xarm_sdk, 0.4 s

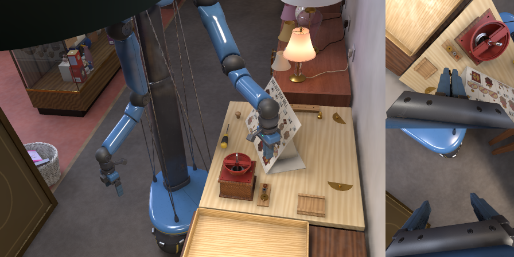R 132 -449 726, 0 0 -100, 98 22 0, 94. L 685 67 1052, 1 1 -100, -99 17 -1, 8. Base. Camera 1556 -715 2111, -70 37 -61, 53 84 -10
right.set_servo_cartesian([131.8, -448.9, 726.1, -180.0, 0.2, 102.7])
right.set_gripper_position(850)
left.set_servo_cartesian([685.2, 67.1, 1052.3, -179.7, 0.4, -99.6])
left.set_gripper_position(71)
base.move(0.0, 0.0, 0.0)

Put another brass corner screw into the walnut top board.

right.set_servo_cartesian([131.6, -449.0, 726.0, -180.0, 0.2, 102.7])
left.set_servo_cartesian([645.1, -23.0, 1038.0, -179.2, 0.3, -95.2])
left.set_gripper_position(0)
base.move(0.1, 0.0, 0.0)
